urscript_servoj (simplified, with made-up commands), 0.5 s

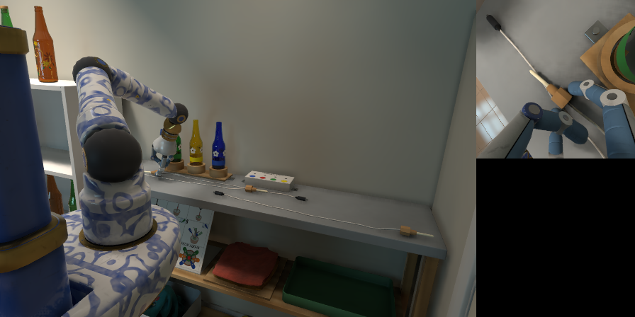R joints -57 61 -60 94 86 72 42, 549 267 32, 4 44 -89, 27 -87 -42, 40, tips 0 28 102, 24 14 146, -24 14 146. Torso joints 464. Base. Camera -408 -462 424, 89 36 -28, 38 -92 2
servoj([-0.9896, 1.0629, -1.0546, 1.6459, 1.5008, 1.2601, 0.7396])
rq_move(183)
set_thumb([0.000, 0.028, 0.102])
set_index([0.024, 0.014, 0.146])
set_middle([-0.024, 0.014, 0.146])
set_torso([0.464])
set_base([0.000, 0.000, 0.0000])

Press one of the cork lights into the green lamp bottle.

servoj([-0.9885, 1.0730, -1.0453, 1.6468, 1.5153, 1.2508, 0.7338])
rq_move(197)
set_thumb([0.000, 0.028, 0.101])
set_index([0.015, 0.009, 0.146])
set_middle([-0.015, 0.009, 0.146])
set_base([0.000, 0.000, 0.0001])
